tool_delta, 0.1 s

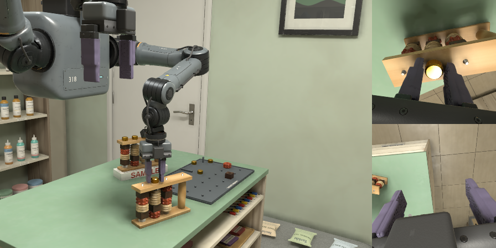R -140 48 674, 0 100 0, -43 0 -90, 94. L -86 413 1113, 0 100 0, 94 0 33, 33. Base. Camera 563, 1 20 98, 100 -4 0

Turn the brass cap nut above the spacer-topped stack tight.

R500500500 L500500500500500501467 B500500500
